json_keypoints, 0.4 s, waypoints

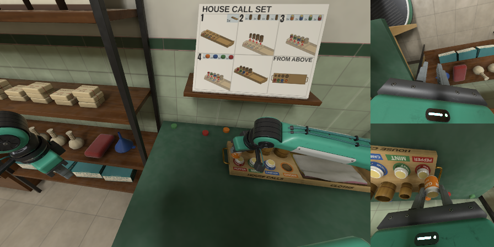R 493 -289 940, 43 1 -90, 0 100 1, 37. L 438 339 1000, 13 -1 -99, 59 81 7, 24. Base. Head -8 40. Camera 138 -12 1415, 76 -11 -64, -14 -99 0
{"right": {"points": [441.7, -289.8, 1047.9, 493.2, -317.5, 939.3, 493.5, -260.2, 939.9]}, "left": {"points": [422.7, 340.9, 1118.5, 451.3, 356.9, 1001.0, 425.7, 321.6, 998.1]}, "base": [0.0, 0.0, 0.000], "head": [-0.139, 0.698]}

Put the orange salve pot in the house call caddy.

{"right": {"points": [396.6, -441.5, 1048.2, 446.0, -471.6, 939.6, 449.7, -417.1, 939.9]}, "left": {"points": [422.5, 340.4, 1118.7, 451.1, 356.6, 1001.2, 425.5, 321.2, 998.3]}}
